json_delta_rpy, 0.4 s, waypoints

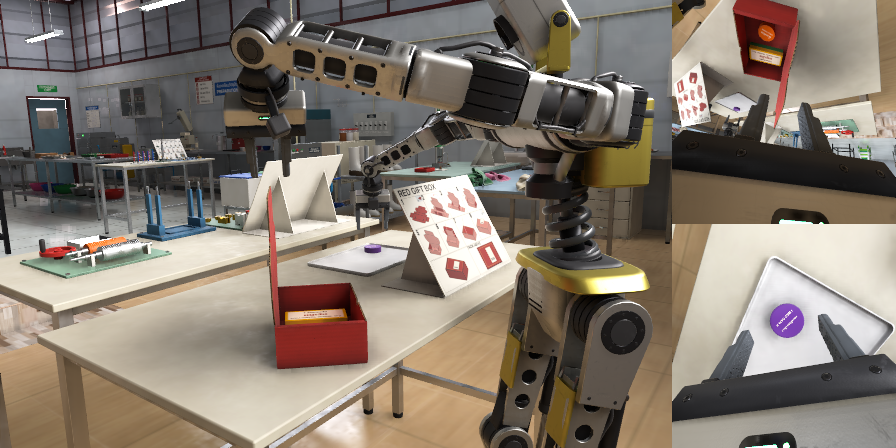R 280 -755 95, -2 -27 -96, -100 6 0, 80. L 579 202 371, 0 -57 -82, 100 -1 0, 37. Base. Camera 551 1050 432, -8 -98 -18, -100 9 -3

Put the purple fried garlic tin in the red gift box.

{"right": {"position": {"x": -1.7, "y": -4.1, "z": -29.0}, "rotation": {"roll": -0.3, "pitch": -0.3, "yaw": -0.9}}, "left": {"position": {"x": 0.1, "y": 0.0, "z": -0.1}}, "base": {"forward": 0.2, "left": 0.0, "turn_left": 0.0}}
